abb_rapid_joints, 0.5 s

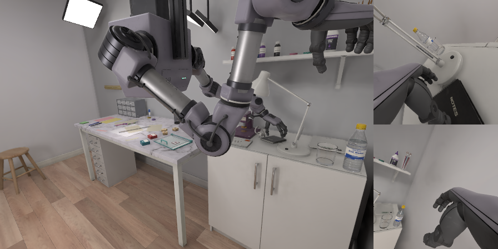R joints 43 -6 125 38 -105 4, 550 -94 1284, 26 50 -83, 73 46 50, 62, tips 15 8 124, 24 85 125, 5 85 125, -14 85 122, -36 86 109. L joints -11 59 83 87 -34 -53, 441 594 854, 21 11 -97, -89 44 -15, 84, tips 16 3 124, 25 -95 126, 5 -98 126, -15 -95 122, -38 -94 107. Torso joints 591. Base. Camera 440 -626 1270, -44 85 -28, 89 45 -5
T_ROB_R: MoveAbsJ [43.4,-5.6,124.6,38.4,-104.5,4.2], vmax, fine, tool0;
T_ROB_R: g_MoveTo 62.2;
T_ROB_R: Set_thumb [15.2,8.0,124.4];
T_ROB_R: Set_index [24.0,85.2,125.1];
T_ROB_R: Set_middle [5.0,85.2,125.0];
T_ROB_R: Set_ring [-14.2,85.4,121.9];
T_ROB_R: Set_little [-36.2,86.0,109.3];
T_ROB_L: MoveAbsJ [-10.9,58.7,82.6,87.4,-33.6,-52.9], vmax, fine, tool0;
T_ROB_L: g_MoveTo 84.1;
T_ROB_L: Set_thumb [15.5,2.6,124.3];
T_ROB_L: Set_index [24.9,-95.2,125.6];
T_ROB_L: Set_middle [5.0,-97.7,125.7];
T_ROB_L: Set_ring [-15.1,-95.3,121.7];
T_ROB_L: Set_little [-38.1,-94.4,107.0];
Set_torso [590.6];
Set_base [0.0,0.0,0.0];

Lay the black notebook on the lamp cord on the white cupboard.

T_ROB_R: MoveAbsJ [43.4,-5.6,124.6,38.3,-104.5,4.2], vmax, fine, tool0;
T_ROB_R: g_MoveTo 62.1;
T_ROB_R: Set_thumb [15.5,8.4,124.4];
T_ROB_R: Set_index [24.1,84.8,125.1];
T_ROB_R: Set_middle [5.0,84.7,125.1];
T_ROB_R: Set_little [-36.5,86.4,109.3];
T_ROB_L: MoveAbsJ [-22.5,49.9,94.7,28.9,-14.0,-4.3], vmax, fine, tool0;
T_ROB_L: g_MoveTo 78.7;
T_ROB_L: Set_thumb [14.5,0.4,124.6];
T_ROB_L: Set_index [24.8,-94.6,125.6];
T_ROB_L: Set_middle [5.0,-94.2,125.7];
T_ROB_L: Set_ring [-15.5,-94.8,121.7];
T_ROB_L: Set_little [-38.0,-94.2,107.1];
Set_base [-0.1,0.0,0.0];
